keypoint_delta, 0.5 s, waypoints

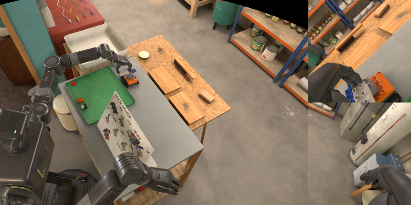R 66 852 253, 0 100 0, 100 0 3, 96, tips 15 -12 123, 21 106 124, 4 106 125, -13 107 122, -28 104 102. L -142 1169 1096, 0 100 -1, -93 0 -37, 57, tips 16 -13 125, 23 -85 126, 6 -85 125, -10 -43 56, -22 -42 51. Base. Camera 1298, 5 81 58, 100 -6 0

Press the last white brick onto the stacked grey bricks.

R500500500500500500500500500 L545493513517501503484501503t504454485i498526496m499526493r500501500l501501501 B500500500
